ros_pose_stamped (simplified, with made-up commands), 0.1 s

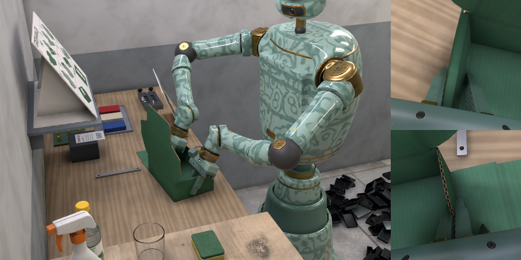R 529 -148 21, 51 5 -86, 10 -100 0, 2. L 504 67 27, 52 3 -86, 7 -100 1, 28. Base. Camera 982 1261 917, -34 -82 -46, -92 39 -2
right_pose: {position: {x: 0.5286, y: -0.1485, z: 0.0207}, orientation: {x: -0.963, y: -0.046, z: -0.265, w: 0.014}}
right_gripper: {position: 0.0021}
left_pose: {position: {x: 0.5040, y: 0.0674, z: 0.0271}, orientation: {x: -0.962, y: -0.036, z: -0.269, w: 0.005}}
left_gripper: {position: 0.0281}
base: {forward: 0.0000, left: 0.0000, turn_left: 0.000}

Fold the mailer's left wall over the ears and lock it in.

right_pose: {position: {x: 0.5293, y: -0.1478, z: 0.0131}, orientation: {x: -0.966, y: -0.046, z: -0.253, w: 0.018}}
right_gripper: {position: 0.0000}
left_pose: {position: {x: 0.5048, y: 0.0764, z: 0.0167}, orientation: {x: -0.965, y: -0.022, z: -0.257, w: 0.054}}
left_gripper: {position: 0.0181}
base: {forward: -0.0001, left: 0.0001, turn_left: 0.000}
